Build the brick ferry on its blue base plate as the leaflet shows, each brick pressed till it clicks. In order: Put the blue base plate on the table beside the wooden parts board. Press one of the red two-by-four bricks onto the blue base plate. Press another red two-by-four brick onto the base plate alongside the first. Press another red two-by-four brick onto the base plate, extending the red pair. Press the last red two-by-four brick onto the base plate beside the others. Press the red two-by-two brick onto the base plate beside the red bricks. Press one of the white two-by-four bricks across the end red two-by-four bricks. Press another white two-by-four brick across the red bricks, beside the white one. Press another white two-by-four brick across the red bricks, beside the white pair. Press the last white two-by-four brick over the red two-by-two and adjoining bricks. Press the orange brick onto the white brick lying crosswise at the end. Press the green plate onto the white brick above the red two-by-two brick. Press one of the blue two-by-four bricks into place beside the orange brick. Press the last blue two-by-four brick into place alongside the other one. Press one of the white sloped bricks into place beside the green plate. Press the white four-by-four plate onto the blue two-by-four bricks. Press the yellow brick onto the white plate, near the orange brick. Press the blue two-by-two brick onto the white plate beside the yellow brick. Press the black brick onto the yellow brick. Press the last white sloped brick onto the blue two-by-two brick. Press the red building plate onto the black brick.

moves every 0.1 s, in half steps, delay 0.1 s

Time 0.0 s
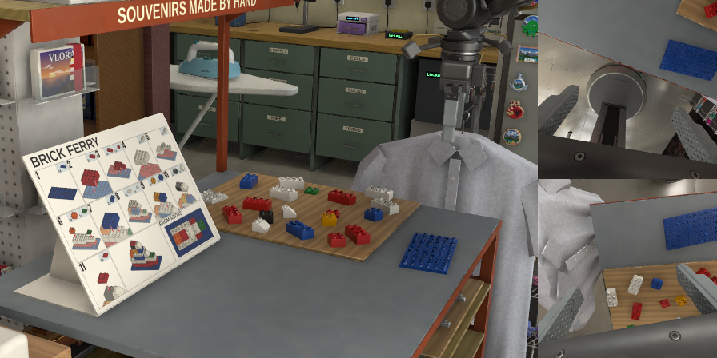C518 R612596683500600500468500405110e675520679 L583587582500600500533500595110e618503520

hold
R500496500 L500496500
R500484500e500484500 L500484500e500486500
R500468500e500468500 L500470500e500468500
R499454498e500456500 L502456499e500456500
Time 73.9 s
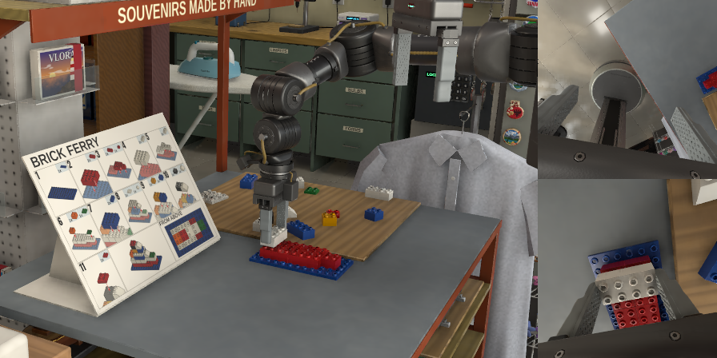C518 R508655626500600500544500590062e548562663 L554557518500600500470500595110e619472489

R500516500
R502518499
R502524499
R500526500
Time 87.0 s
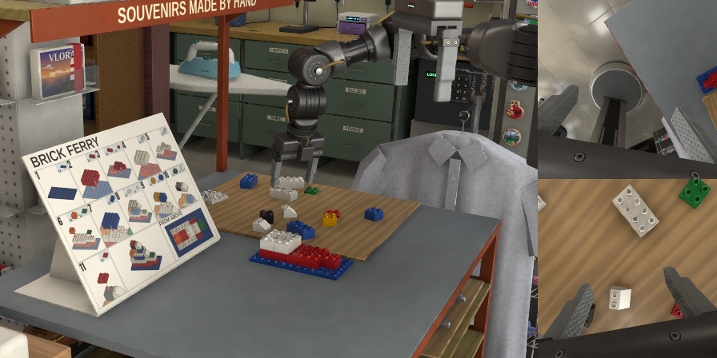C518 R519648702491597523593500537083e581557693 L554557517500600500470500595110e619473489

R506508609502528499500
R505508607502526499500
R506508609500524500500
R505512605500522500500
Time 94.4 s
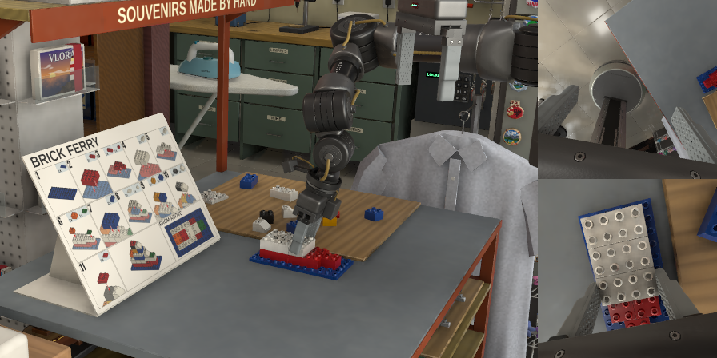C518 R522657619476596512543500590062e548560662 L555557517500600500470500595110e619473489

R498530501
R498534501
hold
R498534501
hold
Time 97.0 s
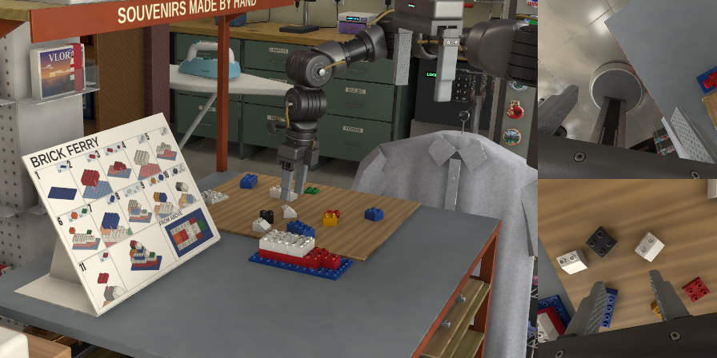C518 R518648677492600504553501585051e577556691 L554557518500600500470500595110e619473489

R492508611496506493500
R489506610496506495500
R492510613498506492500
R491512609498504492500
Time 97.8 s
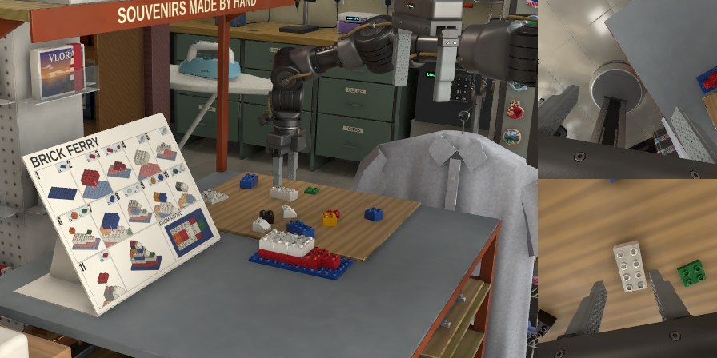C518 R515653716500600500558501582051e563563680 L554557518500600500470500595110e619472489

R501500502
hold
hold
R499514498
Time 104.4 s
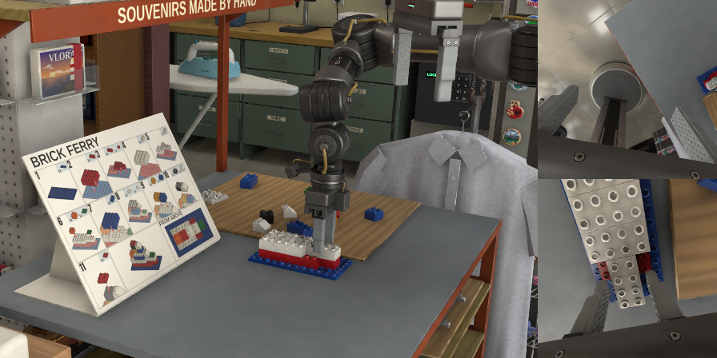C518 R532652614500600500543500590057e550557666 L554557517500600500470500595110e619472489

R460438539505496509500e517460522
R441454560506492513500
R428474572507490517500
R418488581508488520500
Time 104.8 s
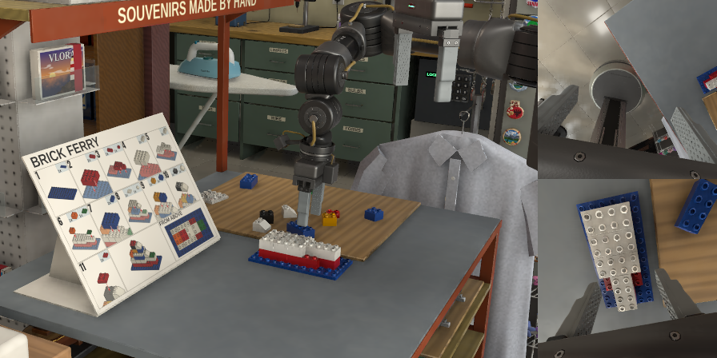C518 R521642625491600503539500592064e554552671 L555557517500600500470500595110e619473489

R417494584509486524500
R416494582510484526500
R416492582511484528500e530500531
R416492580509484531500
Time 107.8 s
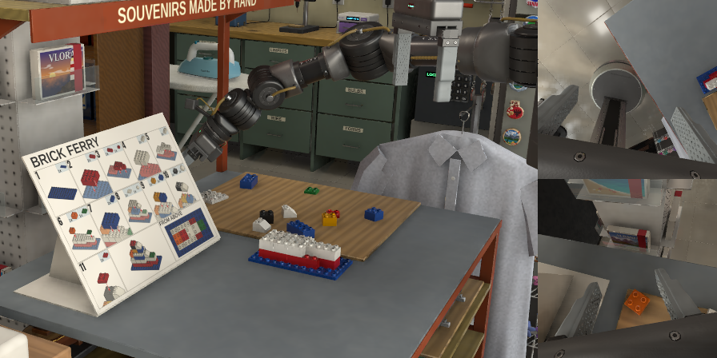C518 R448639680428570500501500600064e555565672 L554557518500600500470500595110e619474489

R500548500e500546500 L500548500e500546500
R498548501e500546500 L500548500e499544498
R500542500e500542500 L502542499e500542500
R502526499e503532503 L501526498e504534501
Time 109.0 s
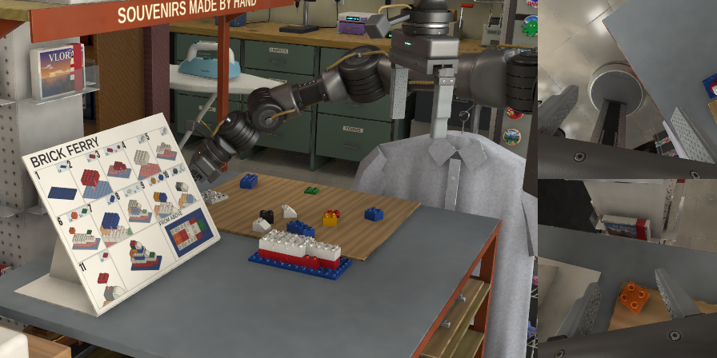C518 R449652680428570501501500600064e555578672 L554569517500600500470500595110e619485489

R500544500
R500534500
R502520499
hold
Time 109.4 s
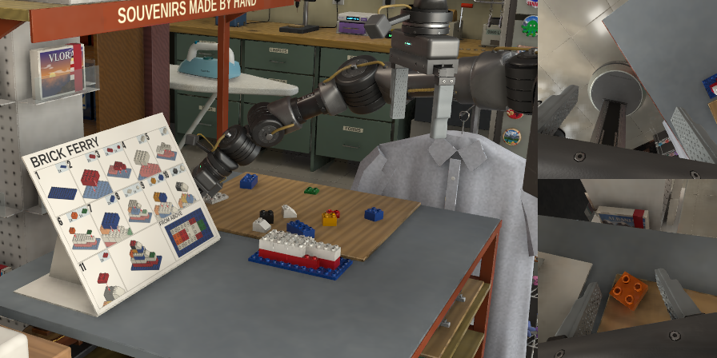C518 R449660680428570501502500600064e554583669 L554569517500600500470500595110e619485489

R502502499
hold
R500500500502500499466 L500500500
hold
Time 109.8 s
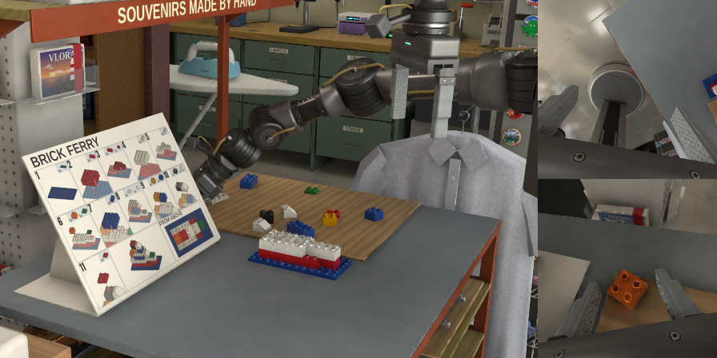C518 R449661680428570501502500600064e554583669 L554569517500600500470500595110e619485489

hold
hold
hold
hold
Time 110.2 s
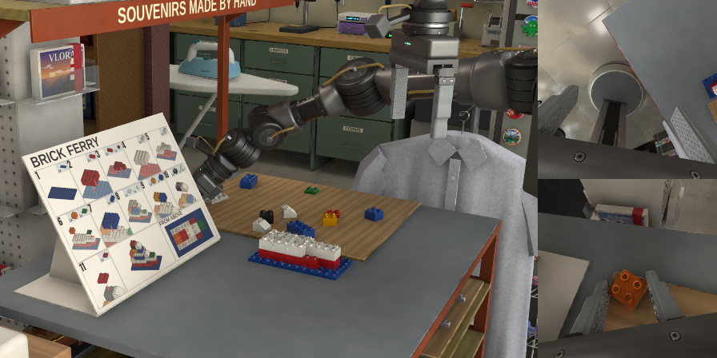C518 R449661680428570502502499600043e554583669 L554569518500600500470500595110e619485489

R502488499
R507464502
R528450510
R559456524
R586470535
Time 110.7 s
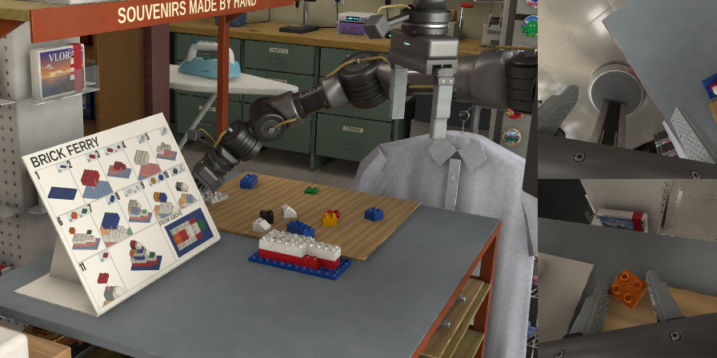C518 R452654681428570502502499600043e561576678 L554569517500600500470500595110e619485489

R601484543
R608494545
R612498545
R611498544
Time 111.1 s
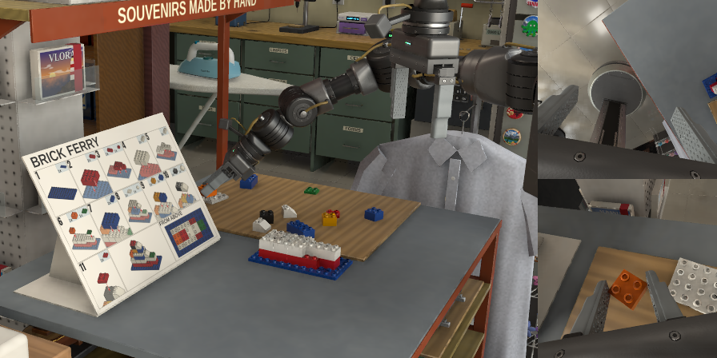C518 R473651690428570502502499600043e581572693 L554569518500600500470500595110e619485489

R611496544
R610500544
R608506545e604496531
R591518537e584500521
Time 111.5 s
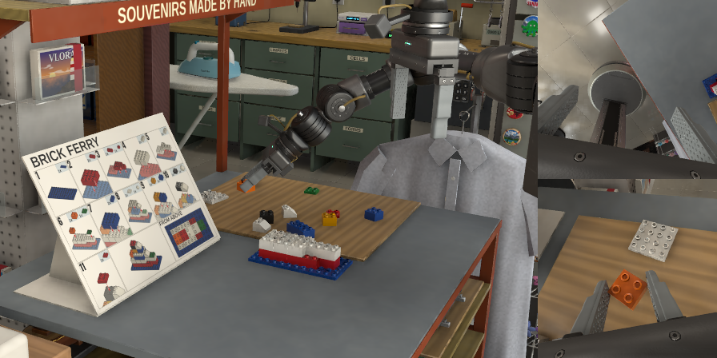C518 R498651700428570502502499600043e602570702 L554569518500600500470500595110e619485489

R562532525
R535534512
hold
R502504501
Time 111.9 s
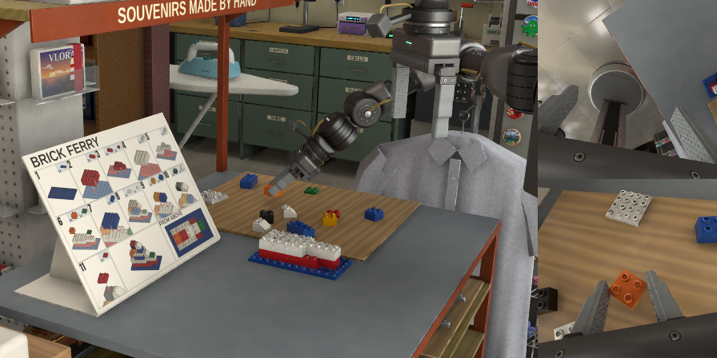C518 R507656704428570501502500600043e608571703 L554569518500600500470500595110e619485489

hold
hold
hold
hold
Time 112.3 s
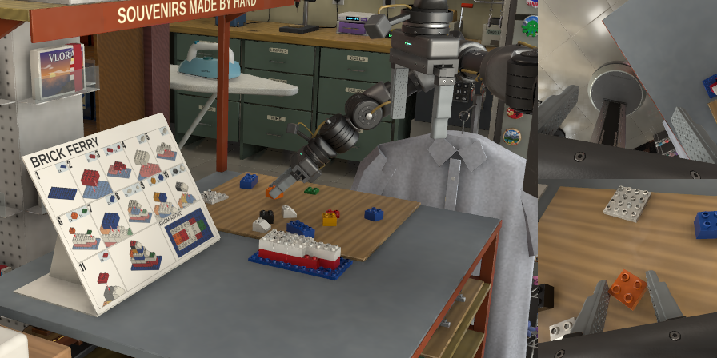C518 R507656704428570502502500600043e608571703 L554569518500600500470500595110e619485489

R499512498
R499520498
R500522500
R500514500501500502513
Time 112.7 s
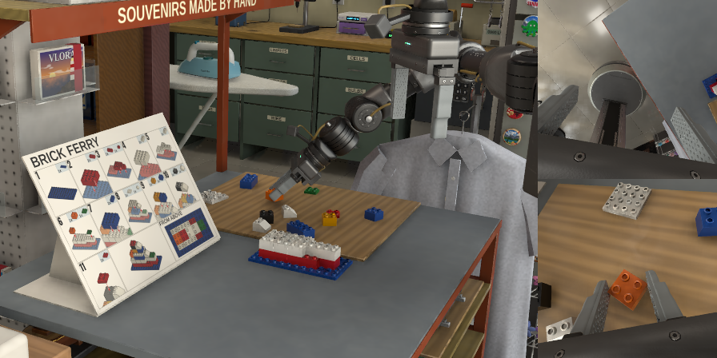C518 R507659704429570501502500600043e606571703 L554569517500600500470500595110e619485489

R500508500
hold
hold
R499496498
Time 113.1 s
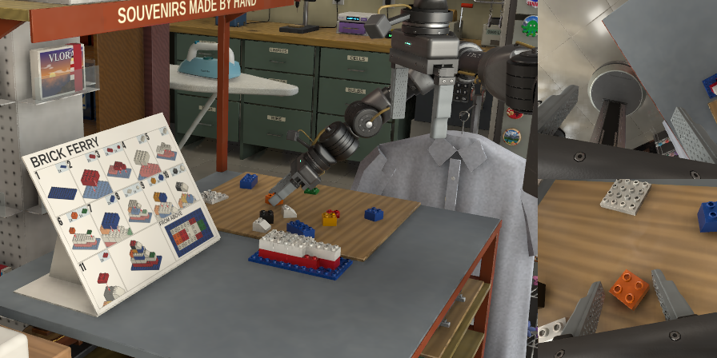C518 R507661704428569502502500600056e605571702 L554569518500600500470500595110e619485489

R500476500
R500456500499500498500
R502458501498506492500
R502476501498514486500
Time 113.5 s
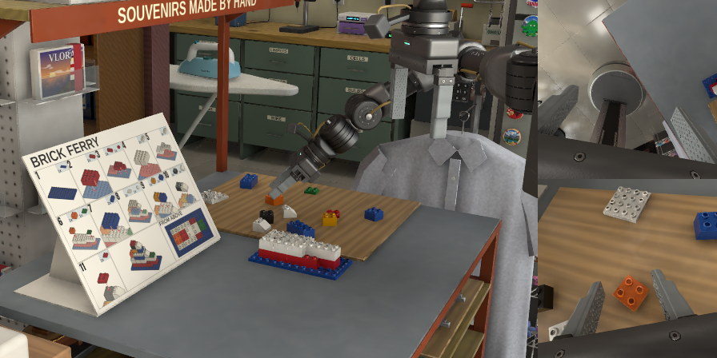C518 R507654704429571502503500600056e609570703 L554569518500600500470500595110e619485489

R501492502498520480500
R501500502497524476495
R503500503496526472500
R507500502496528472500
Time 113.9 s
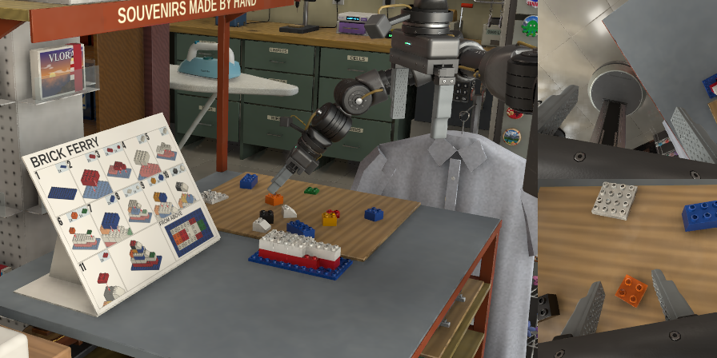C518 R508654705443581511519501598052e604570702 L554569518500600500470500595110e619485489

R506498500494528473500
R506500500492528473500
R506500500492526473500
R506500500490526474500
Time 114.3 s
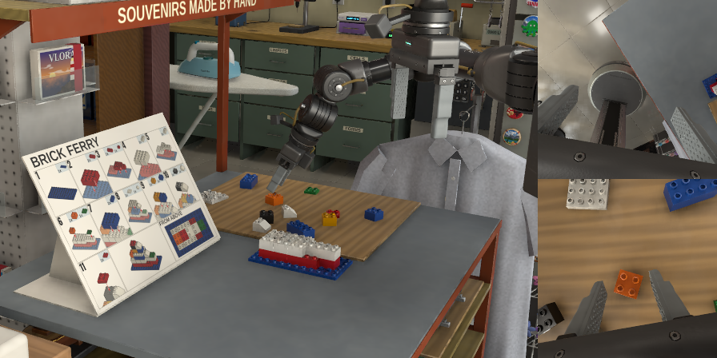C518 R509653705461591515537500593051e594570699 L554569517500600500470500595110e619485489

R504500499488526474500
R506500498488526474500
R503500497486526475500
R503500497487528477500
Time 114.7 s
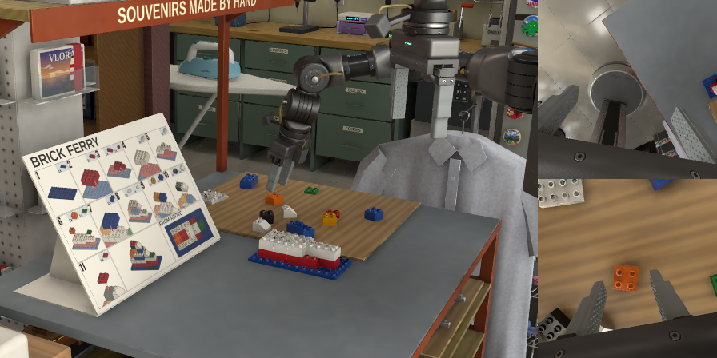C518 R510653705481597512554500584051e582569694 L554569518500600500470500595110e619485489

R503502495485528477500
R503500495483526480500
R497500497484522482500
R493500498489518485500e432496448
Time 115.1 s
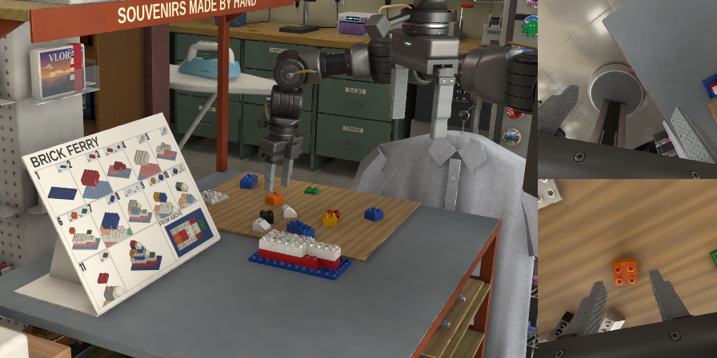C518 R510654704496600502569501573051e569570685 L554569518500600500470500595110e619485489

R493500496 Le499500498
R496496499499504498500
hold
hold
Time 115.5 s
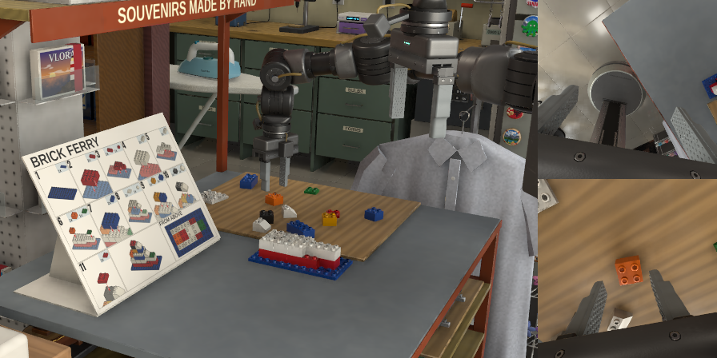C518 R509654704500600500572500569051e563568681 L554569517500600500470500595110e619485489

hold
hold
R499514502500504500500
R499526504500506500500
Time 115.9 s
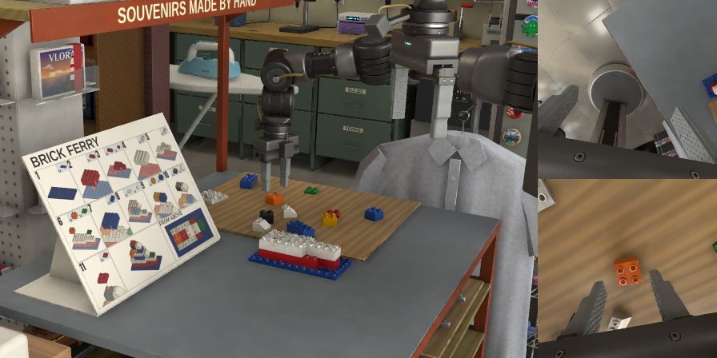C518 R509655704500600500573500569051e563569680 L554569517500600500470500595110e619485489

R499532504500506500500
R501530502
R500522500
R499514498
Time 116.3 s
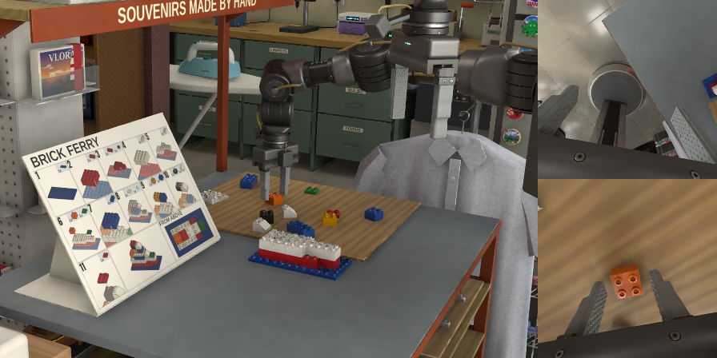C518 R509661704500600500574500567051e562572679 L554569518500600500470500595110e619485489

hold
hold
hold
R501500502500500500467
hold
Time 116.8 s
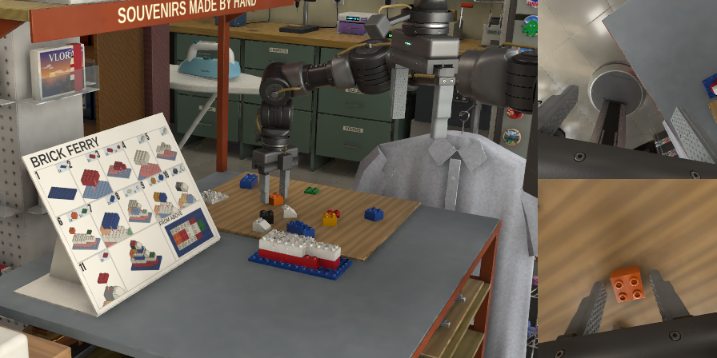C518 R509661704500600500574500567051e561573679 L554569517500600500470500595110e619485489

hold
hold
hold
hold
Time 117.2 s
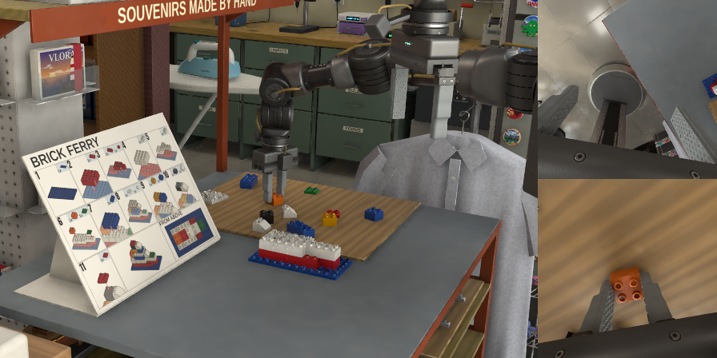C518 R509661704500600500574500567030e561573678 L554569517500600500470500595110e619485489

R501486496
R501462489
R500450466500498500500
R501452435500494500500
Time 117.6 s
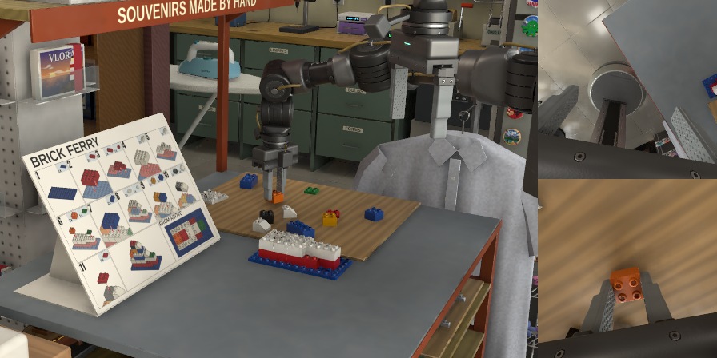C518 R509657703500600500574500567030e564569681 L554569518500600500470500595110e619485489

R498466404500490500500e521472521
R498480390500486500500e511476509
R498488382499484498500e498476499
R499490381498482499500e488482489
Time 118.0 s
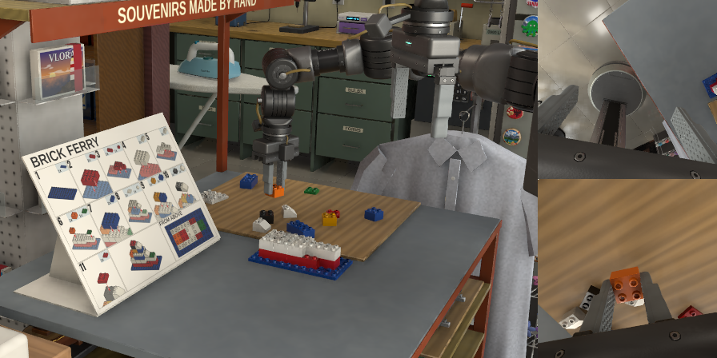C518 R508651684499600501569500572030e566564683 L554569518500600500470500595110e619485489

R499490381498480499500
R500490383500478500500e474486477
R500492383500478500500e467478468
R498490382498480499500
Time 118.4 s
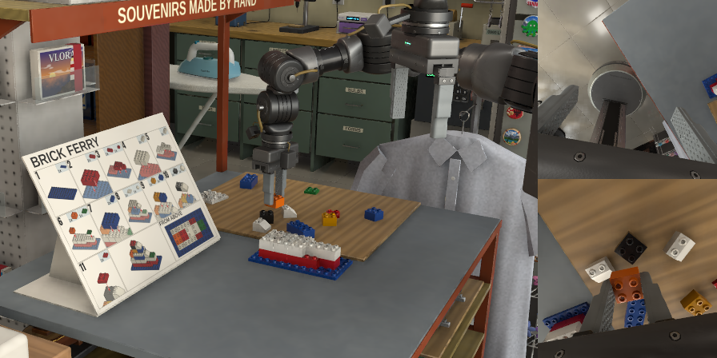C518 R508649660499600501558500582030e561561679 L554569518500600500470500595110e619485489

R498490382498482499500
R499490381500482500500
R499496394500486500500
R497504409500490500500
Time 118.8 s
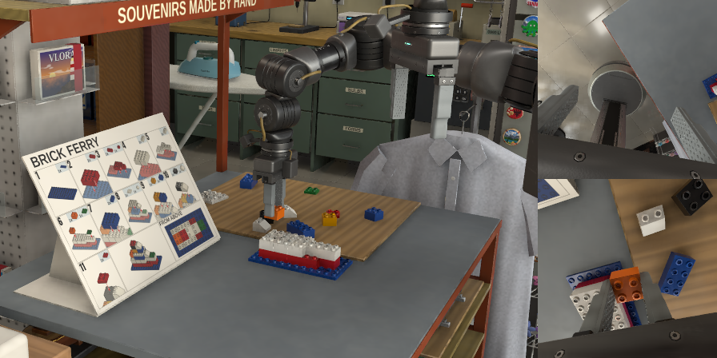C518 R508647636500600501547500588030e553559669 L554569517500600500470500595110e619485489

R500508439
R500504471498498501500
hold
hold
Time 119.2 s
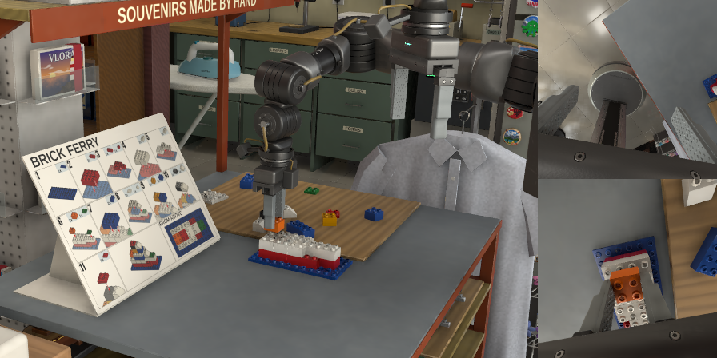C518 R507648625500600500544500590030e549559664 L554569517500600500470500595110e619485489

hold
hold
hold
R499506502
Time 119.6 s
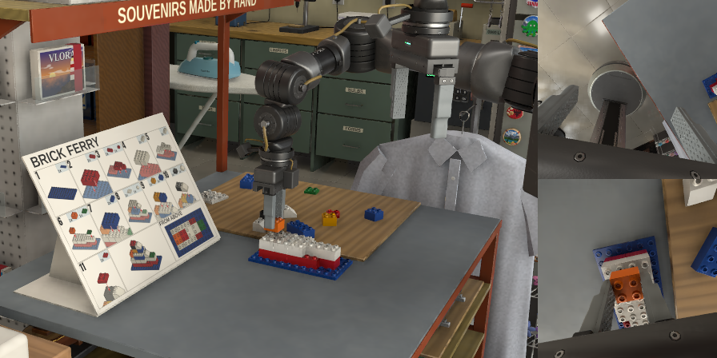C518 R508648625500600500544500590030e549559664 L554569517500600500470500595110e619485489

R497512503
R499516502
R498514501
R500512500
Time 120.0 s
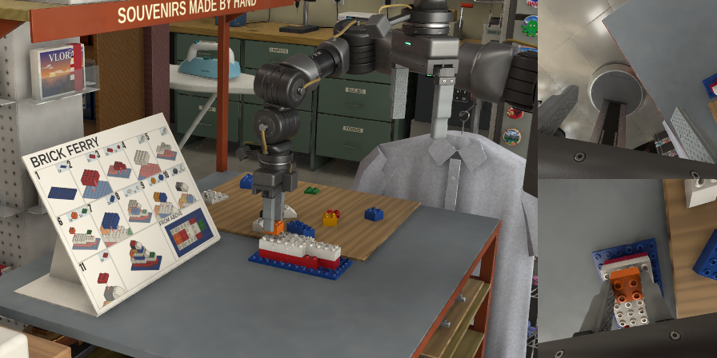C518 R507651626500600500544500590030e549561664 L554569518500600500470500595110e619485489

R500512500
R500514500e496498493
R500520500e496502495
hold
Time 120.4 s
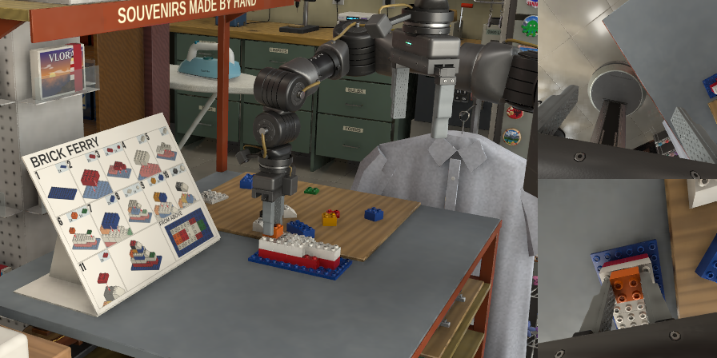C518 R507652626499600500544500590030e549561664 L555569517500600500470500595110e619485489

hold
hold
R500508500
R500502500499500498513
R500500500
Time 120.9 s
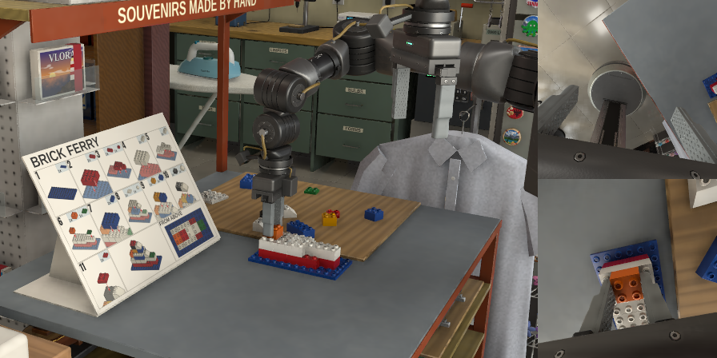C518 R507652626500600500544500590030e549561664 L555569517500600500470500595110e619485489

R500500500500500500500
hold
R502494499
R503470503
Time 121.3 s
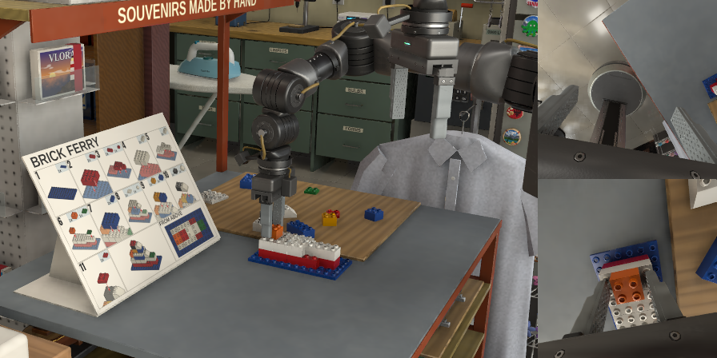C518 R507652626500600500544500590043e549561664 L554569517500600500470500595110e619485489

R503448511500500500508e512468511
R509446537e525466528
R518458566e538470543
R525480591500498500500e548484554
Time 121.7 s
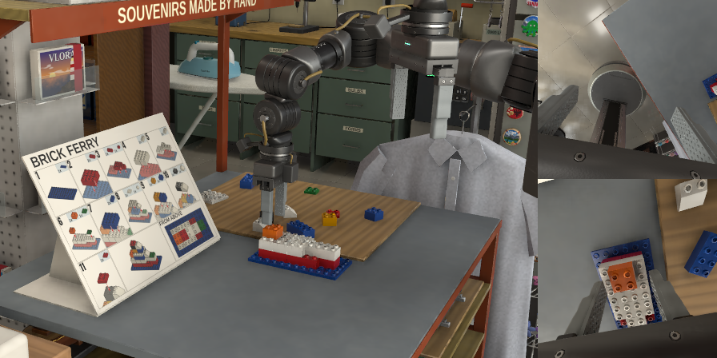C518 R508644631500600500544500590051e554555669 L554569517500600500470500595110e619485489

R524498601
R526510607500496500500
R527510609
R528510606502498499500
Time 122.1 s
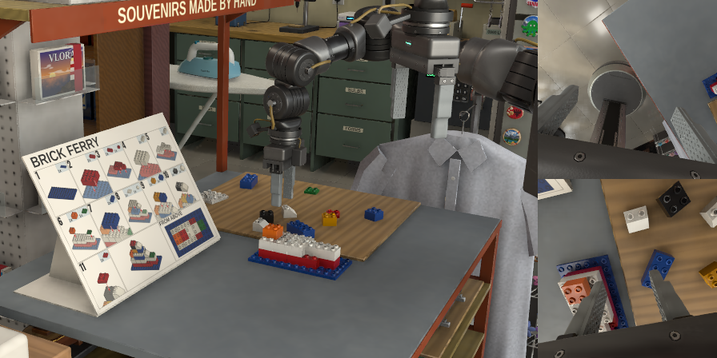C518 R514643651500600499542501591051e565557682 L554569518500600500470500595110e619485489

R530510606502496499500
R527512605
R528512606500496500500
R526510607
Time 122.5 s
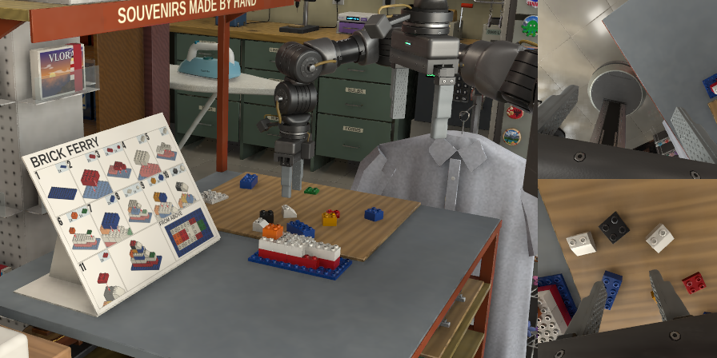C518 R519645673500600500540500592051e576561690 L554569517500600500470500595110e619485489

R526510605500496500500
R527510605
R527510605502498499500
R528510606502498499500
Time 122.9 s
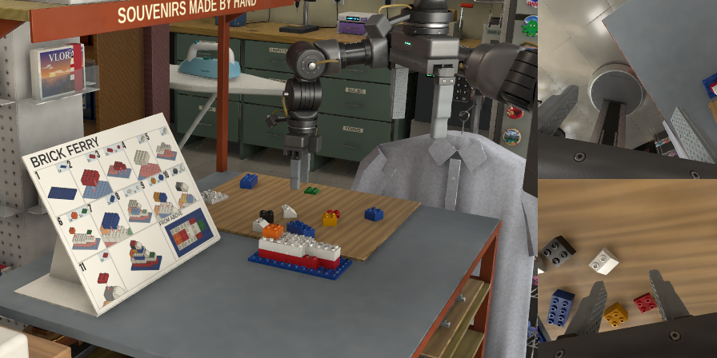C518 R526648698500600499538501593051e584565694 L554569517500600500470500595110e619485489

R528512606502496499500
R526512605
R525514603502498501500
R520518586502498501500
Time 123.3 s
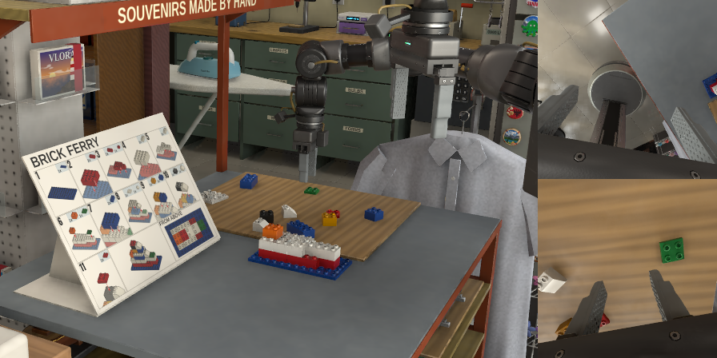C518 R531650717501600499536501593051e584566695 L554569518500600500470500595110e619485489

R515522564
R506514534
R502506512
hold
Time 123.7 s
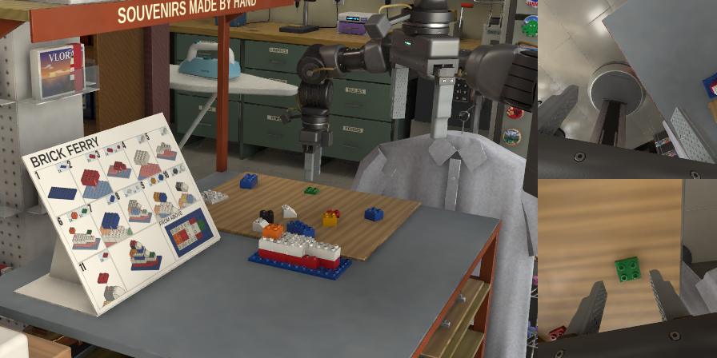C518 R533653728500600500535500594051e580567693 L554569518500600500470500595110e619485489

hold
hold
hold
R501514498
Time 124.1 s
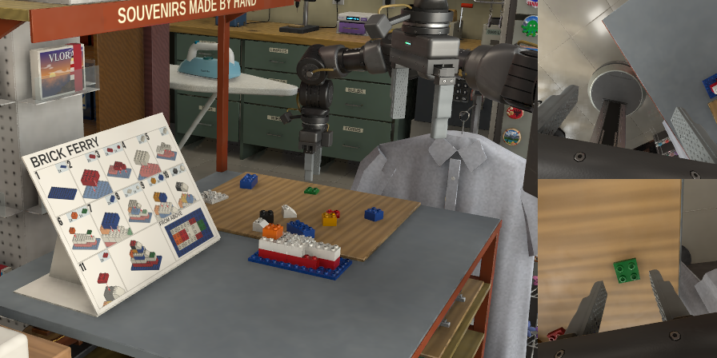C518 R533653728500600500535500594051e581567693 L554569518500600500470500595110e619485489

R501528498
R502540499
R500540500
R500532500
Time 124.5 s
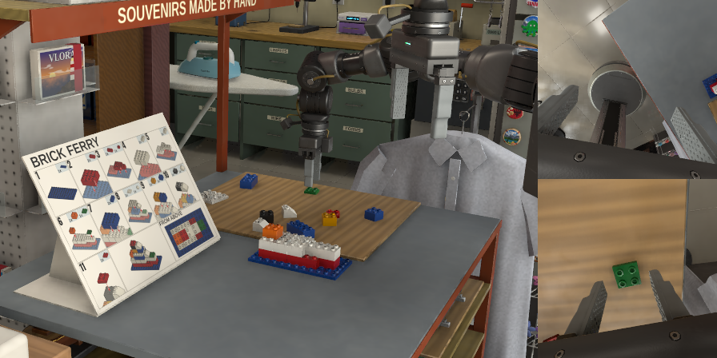C518 R534659728500600500535500594051e580570692 L554569518500600500470500595110e619485489

R500518500
hold
hold
hold
